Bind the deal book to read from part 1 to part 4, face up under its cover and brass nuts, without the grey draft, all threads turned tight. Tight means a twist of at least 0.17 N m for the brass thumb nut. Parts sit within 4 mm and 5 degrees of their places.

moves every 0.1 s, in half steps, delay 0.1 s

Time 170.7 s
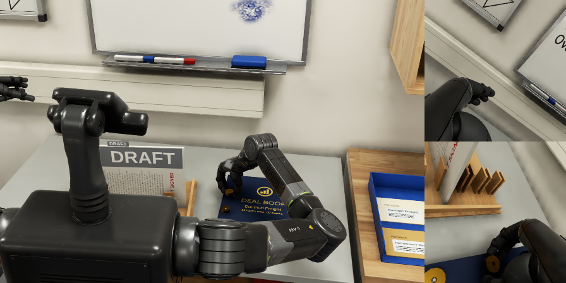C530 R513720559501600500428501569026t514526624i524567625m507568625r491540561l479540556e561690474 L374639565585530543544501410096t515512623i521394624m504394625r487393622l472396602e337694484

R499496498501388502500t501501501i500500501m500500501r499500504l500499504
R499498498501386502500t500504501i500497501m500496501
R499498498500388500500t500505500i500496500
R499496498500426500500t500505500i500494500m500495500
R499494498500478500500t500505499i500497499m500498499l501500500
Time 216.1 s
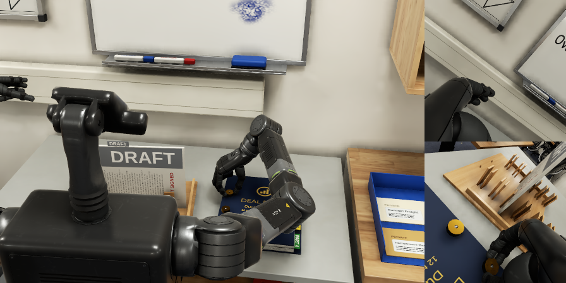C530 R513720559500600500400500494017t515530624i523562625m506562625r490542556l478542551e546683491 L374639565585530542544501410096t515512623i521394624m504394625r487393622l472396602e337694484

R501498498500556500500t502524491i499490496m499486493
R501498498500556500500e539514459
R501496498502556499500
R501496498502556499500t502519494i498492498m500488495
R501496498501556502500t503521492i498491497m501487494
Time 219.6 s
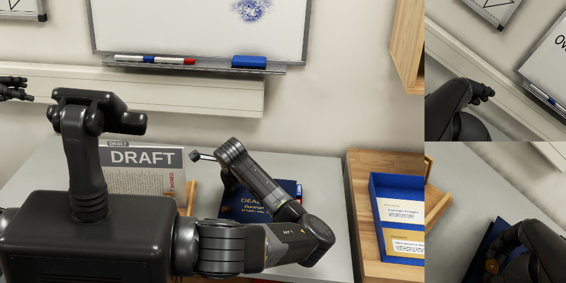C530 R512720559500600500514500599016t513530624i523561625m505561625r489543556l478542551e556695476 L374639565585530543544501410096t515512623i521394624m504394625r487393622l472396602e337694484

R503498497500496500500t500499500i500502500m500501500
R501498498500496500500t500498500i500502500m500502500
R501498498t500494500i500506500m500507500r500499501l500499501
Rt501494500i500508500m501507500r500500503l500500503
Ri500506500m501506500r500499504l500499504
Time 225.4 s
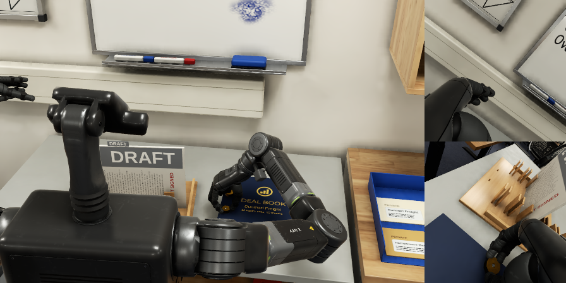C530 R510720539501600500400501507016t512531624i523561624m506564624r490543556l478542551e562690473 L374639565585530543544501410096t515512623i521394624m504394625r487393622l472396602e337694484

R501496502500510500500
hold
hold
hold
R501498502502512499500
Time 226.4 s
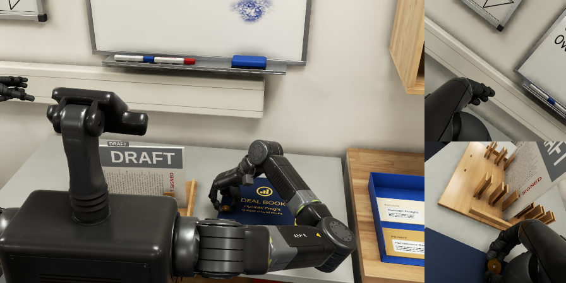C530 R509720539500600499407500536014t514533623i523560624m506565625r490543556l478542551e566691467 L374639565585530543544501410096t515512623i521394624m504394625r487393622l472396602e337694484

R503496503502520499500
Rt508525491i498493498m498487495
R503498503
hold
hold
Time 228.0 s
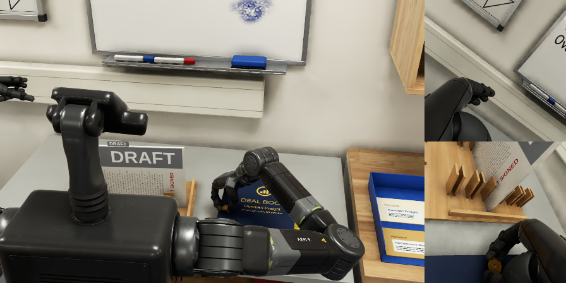C530 R509720539499600500425499566014t515533624i524559624m507566625r490543556l478542551e569691462 L374639565585530543544501410096t515512623i521394624m504394625r487393622l472396602e337694484

R505498503499520498500
Rt509524490m498484493
hold
hold
R502500499500500500500
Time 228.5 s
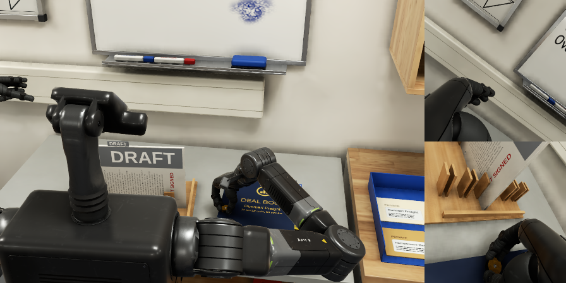C530 R509720539500600500432500574014t514533624i524559624m507566625r490543556l478542551e569691461 L374639565585530543544501410096t515512623i521394624m504394625r487393622l472396602e337694484

hold
hold
hold
R500498500500500500500
hold
Rt510524490
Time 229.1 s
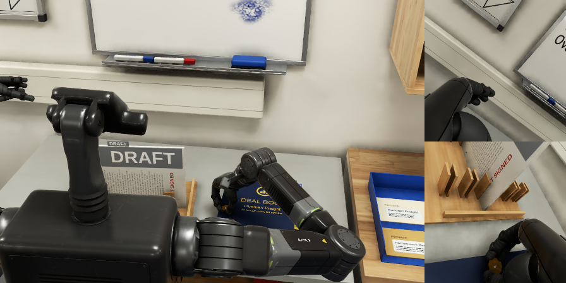C530 R509720539500600500431500573014t514533624i523559624m507566625r490543556l478542551e569691461 L374639565585530543544501410096t515512623i521394624m504394625r487393622l472396602e337694484

hold
R502498499t507517494i499495498m499489495
R504498501500498500500t502505499i500499500m500497499
R505498503502496499500t500499500i500501500m500501500
R505498503502496499500t500499500i500501500m500501500
R504498501500496500500t500499500i500502500m500502500
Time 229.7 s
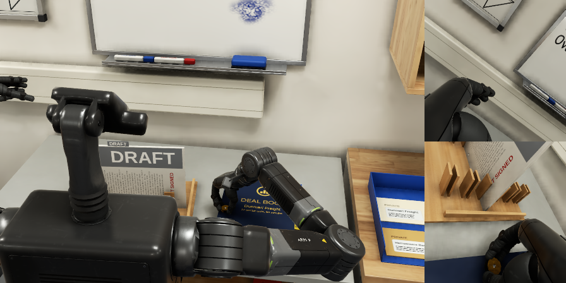C530 R509720539500600500429499571018t515531624i524561625m507567625r490543556l478542551e569691461 L374639565585530543544501410096t515512623i521394624m504394625r487393622l472396602e337694484

R504498501500496500500t500498500i500502500m500502500
R502498499500496500500t500493500i499506500m500506500r500499502l500499501
Rt500493500i499508500m500504500r500499504l500499503
Ri499508500m500502500
Ri500503500m500499500r500499506l501499506
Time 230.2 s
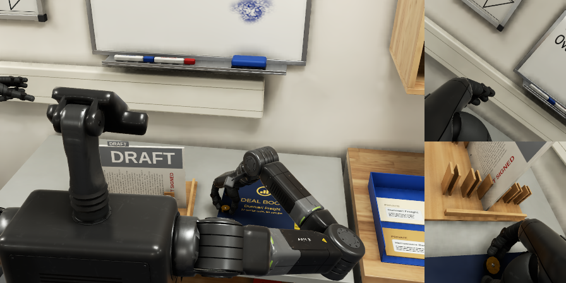C530 R509720540500600500427500569031t515524624i523569625m507572625r490542559l478541553e569691461 L374639565585530543544501410096t515512623i521394624m504394625r487393622l472396602e337694484

hold
Rr500499505
Rr500500502l500500502
Rt500498501i500501501m500501501r500500502
hold
Rm500501500
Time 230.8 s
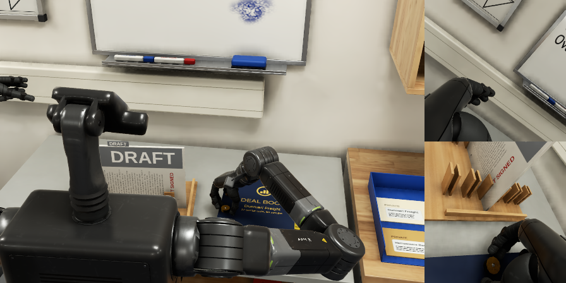C530 R509720540500600500427500569035t514522625i523572626m507572626r490541566l478540559e569691461 L374639565585530543544501410096t515512623i521394624m504394625r487393622l472396602e337694484

R502496499
R502490499500498500500
R500474500500496500500
R501462504500492500500
R504468514500478500500
R504480524500464500500
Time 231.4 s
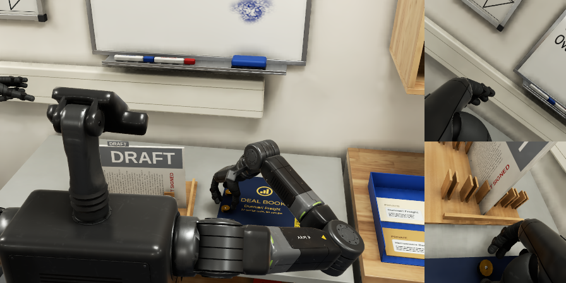C530 R510715541500600500424500565036t514521625i523572626m507573625r490541566l478540559e569689463 L374639565585530543544501410096t515512623i521394624m504394625r487393622l472396602e337694484

R506490531500452500500
R507494535500444500500
R506498538500440500500
R505498536502442499500
R507498535502442499500
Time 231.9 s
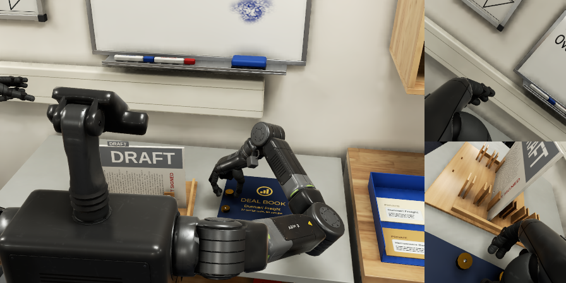C530 R511713550500600499403500523036t514521625i523572626m507573625r490541566l478540559e560687477 L374639565585530543544501410096t515512623i521394624m504394625r487393622l472396602e337694484

R507496535502442499500
R506498538500440500500
R507502535499446498500
R505512519501466498500
R503524503t501504499i500496499m500497500
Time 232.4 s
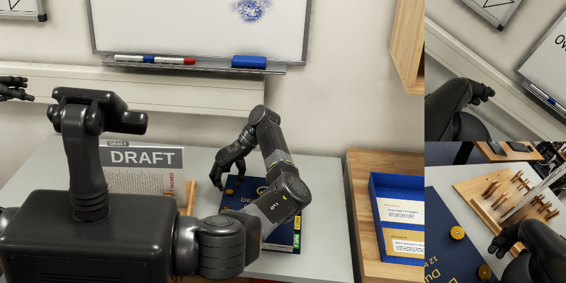C530 R512714560500600499404499473036t514521625i523572626m507573625r490541566l478540559e544678494 L374639566585530543544501410096t515512623i521394624m504394625r487393622l472396602e337694484

R503532497t501505499i500497499m500499500
R503528497t501509498i500496499m500497499r500500498l501500499
R501516498t500499500i500501500m499500500r500499500l500499500
Rt500502500i500499500m500498500
Rt500505499i500498500m500497500r500500498l500500498
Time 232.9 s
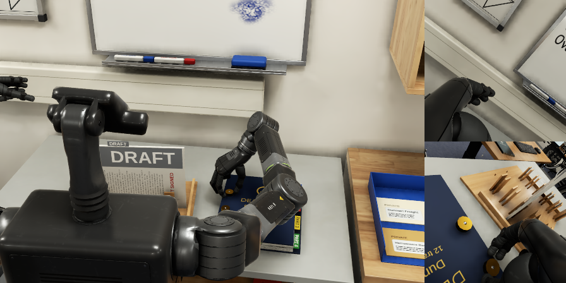C530 R513720560500600500404500471028t515526624i523569625m506570625r490540565l479539559e542680495 L374639565585530543544501410096t515512623i521394624m504394625r487393622l472396602e337694484

R501498498t501510498i500495499m500495499r500500497l501501497
Rt500505499i500498500m500498499r500500497
R499498498501502502500t500507498i500498499m500498499r500500497l501501498
R498498501501504502500i500499500r500500497l500500498
R498498501500506500500t501508498i500497500m500497500r500500497l500500498
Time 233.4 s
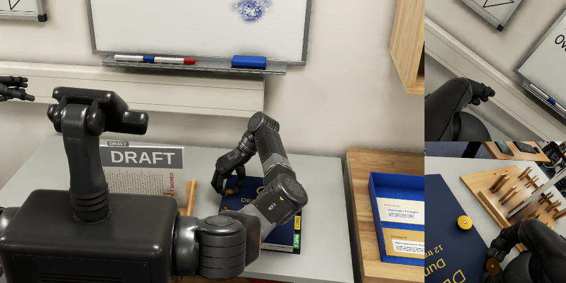C530 R513720560500600500404500472020t515530623i523564624m506566624r490540561l479540556e542680495 L374639565585530543544501410096t515512623i521394624m504394625r487393622l472396602e337694484

R498496499r500500497l500500498
R497496497500502500500l500501498
Rt500509498i499497499m500497499r500501498l500501498
Rl500501498
Rr500501499
R499498498500504500500t500513497i500496499m500496499r499501499
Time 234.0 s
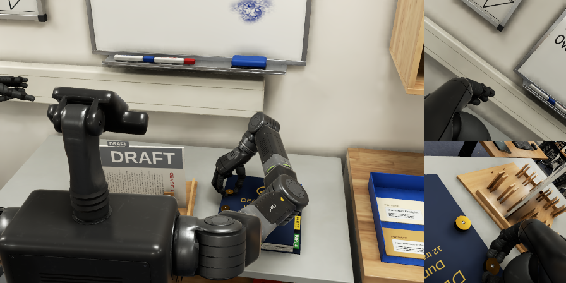C530 R513720560500600500403500475018t516530623i523563624m506564624r490541557l478541552e542680495 L374639565585530543544501410096t515512623i521394624m504394625r487393622l472396602e337694484

R498498499500518500500t501521493i499492498m499492497r499502499
R498498499501530502500t502524491i499490497m499491496
R498498499501538502500t502525491i499490497m499490496
R498498499500540500500m500489496
R498496501500540500500t504525491r500501499e530514472
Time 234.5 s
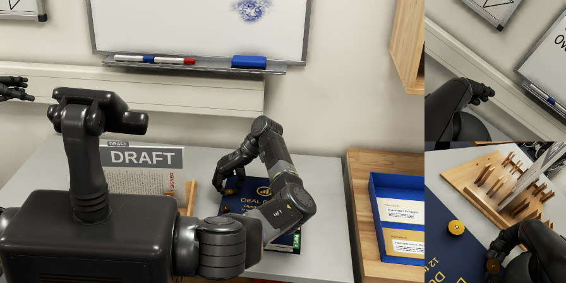C530 R513720560500600500400500497015t513532623i524561624m506564624r490542556l478541551e547683491 L374639565585530543544501410096t515512623i521394624m504394625r487393622l472396602e337694484

R498498501500536500500t506525491
R498498501502524501500
hold
Rt509524491m499487495
hold
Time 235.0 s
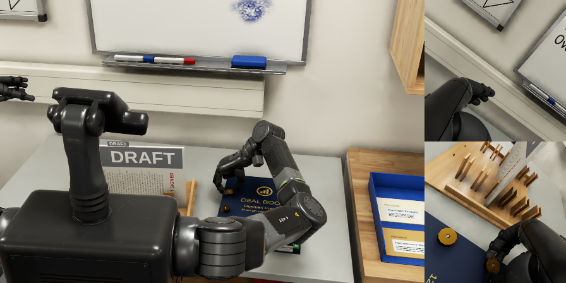C530 R513720560500600500401500517014t512532623i525560624m506564625r490543556l478541551e552686485 L374639565585530543544501410096t515512623i521394624m504394625r487393622l472396602e337694484

Rt510524490l500501500
hold
R498498501500504500500
R498498501500514500500
R498498501500524500500t510525490i497491497m499488495
R498496501500532500500
R498496501500534500500
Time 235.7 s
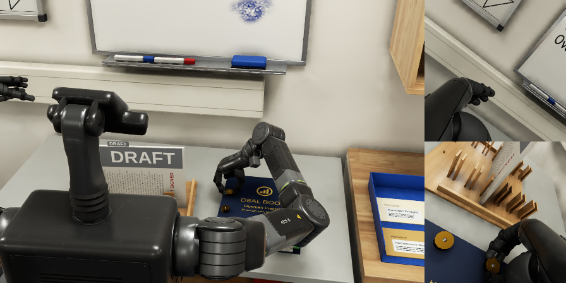C530 R513720560500600500404500528014t513533623i525561624m506563624r490543556l478542551e553687484 L374639565585530543544501410096t515512623i521394624m504394625r487393622l472396602e337694484

R498498501502534499500
R498498501502530499500t511525490
R499498502501520502500
R499498502501508502500
hold
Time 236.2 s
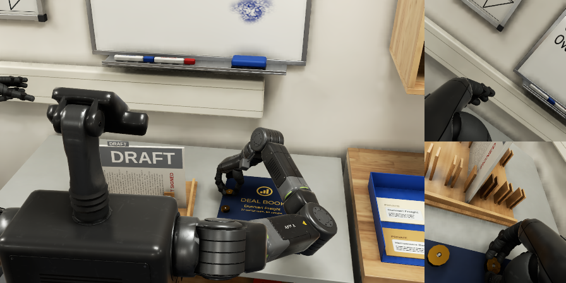C530 R513720559499600499413500549014t512532623i524560624m506564624r490543556l478542551e557689479 L374639565585530543544501410096t515512623i521394624m504394625r487393622l472396602e337694484

hold
R500498500500500500500t513525490
hold
hold
hold
R500498500500498500500t510521493i498493498m500490496
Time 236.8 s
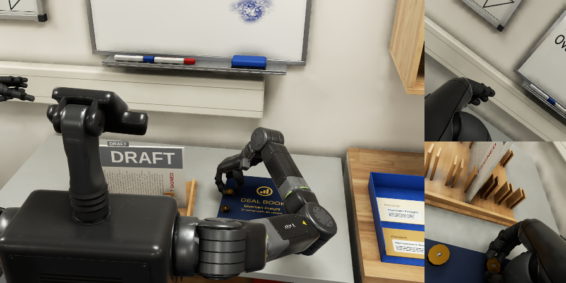C530 R513720559500600499412500548014t514532623i524560624m506564625r490543556l478542551e557689479 L374639565585530543544501410096t515512623i521394624m504394625r487393622l472396602e337694484

R499498502502494499500t504508498i499497499m500496499
R499498502502494499500t500499500i500501500m500501500
R501498502500496500500t500499500
R501498502500496500500t500499500i500502500m500502500
R500498500500496500500t500499500i500502500m500503500
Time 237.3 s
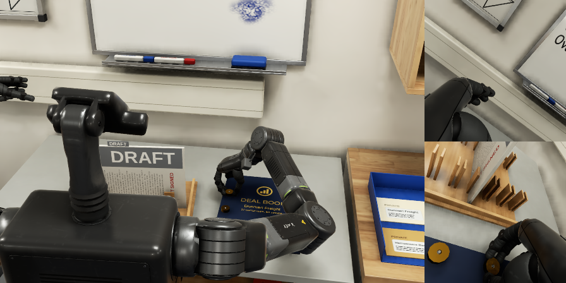C530 R513720560500600500410500544018t514530624i525562625m506565625r490543556l478542551e556689480 L374639565585530543544501410096t515512623i521394624m504394625r487393622l472396602e337694484

Rt500495500i500505500m500505500r500499501l500500501
Rt501494499i499508500r500498504l501498503
Rt501494500i499506501r500499503l501498506
Rt501498501r500498506l500499503
Rr500500504l501498503
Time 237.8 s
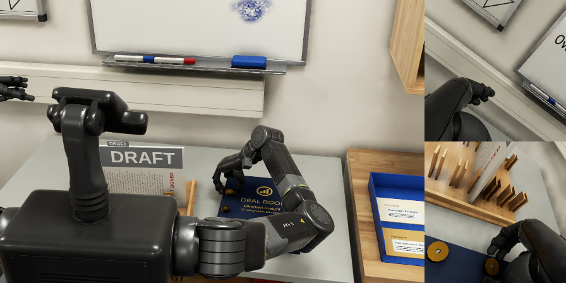C530 R512720560500600500409500542031t515523624i524570625m506570625r490542559l478540554e556689481 L374639565585530543544501410096t515512623i521394624m504394625r487393622l472396602e337694484

Rr500500504l501498503
R501494498t500498500i500503500m501503501r500500502l501499503
R503470497502500499500t500492500i500508500m501509501r500500502
R505444495504500499500t500498500i500502500m500502501
R510428485508500498500t500495500i500504500m500505500r500500501l500500501
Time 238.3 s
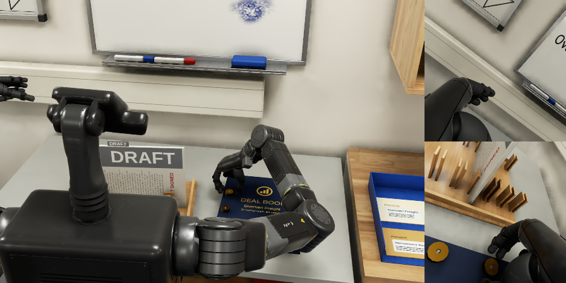C530 R513718560500600500409500542038t515520625i524574626m506574626r490541564l479539559e556688481 L374639565585530543544501410096t515512623i521394624m504394625r487393622l472396602e337694484

R518424475514500496500t500492500i500508500m500508500r500499501
R529424461519500495500t500486500i500514500m500514500
R537426453528500495500
R542428446531500494500
R545430443533498493500
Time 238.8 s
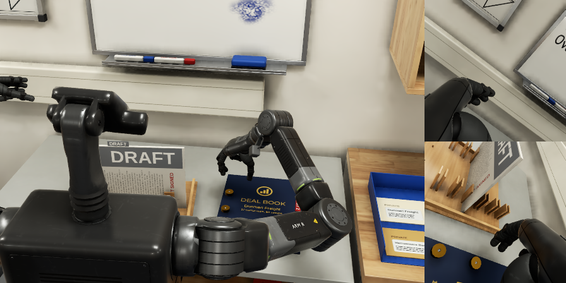C530 R519699553504599515409497542066t515507625i524588626m506588626r490540566l479539560e565683473 L374639565585530542544501410096t515512623i521394624m504394625r487393622l472396602e337694484

R544432441533498491500
R542438446529500492500
R524460467517500495500
R509484487
hold
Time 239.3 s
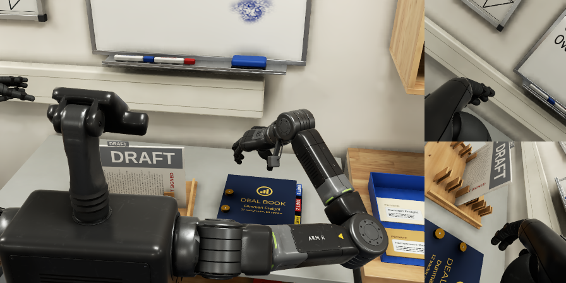C530 R529683541510591541409492540069t515504625i524589626m506589626r490540566l479539560e577677455 L374639565585530543544501410096t515512623i521394624m504394625r487393622l472396602e337694484

R501500502500500500500
hold
R499498498
hold
hold
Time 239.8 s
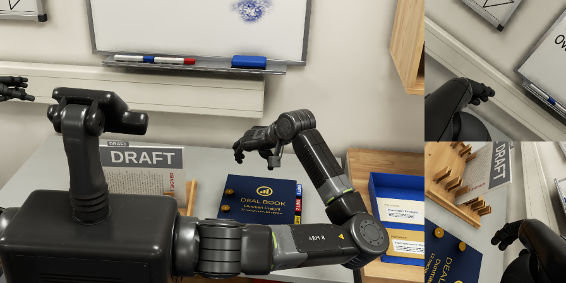C530 R529683541510591541409492540069t515504625i524589626m506589626r490540566l479539560e577677454 L374639565585530543544501410096t515512623i521394624m504394625r487393622l472396602e337694484

hold
hold
hold
hold
hold
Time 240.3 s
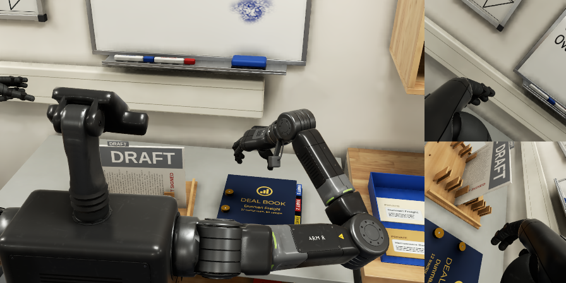C530 R529683541510591541409492540069t515504625i524589626m506589626r490540566l479539560e577677454 L374639565585530543544501410096t515512623i521394624m504394625r487393622l472396602e337694484

hold
hold
hold
hold
hold
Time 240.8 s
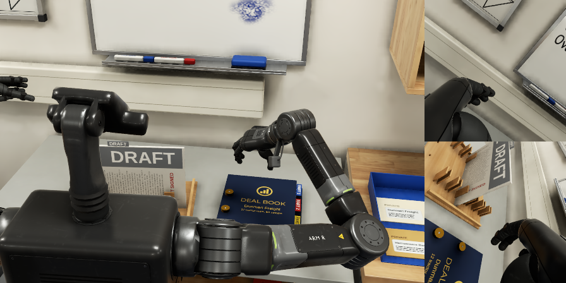C530 R529682541510591541409492540069t515504625i524589626m506589626r490540566l479539560e577677454 L374639565585530543544501410096t515512623i521394624m504394625r487393622l472396602e337694484

done
